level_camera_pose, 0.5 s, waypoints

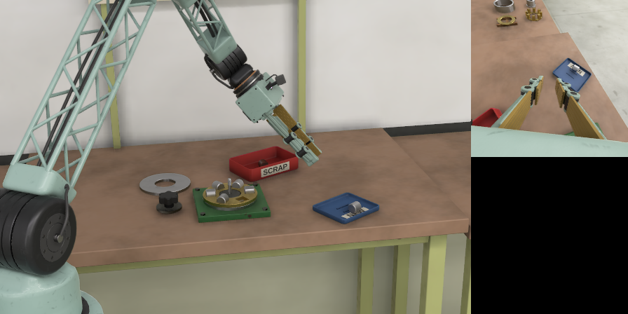R 179 755 1976, 65 75 -15, -26 3 -96, 36. Base. Camera 871, -1 36 93, 100 3 0
R545689744565575485474503404036 B500500500

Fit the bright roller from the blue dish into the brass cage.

R569697709547576456432500427037
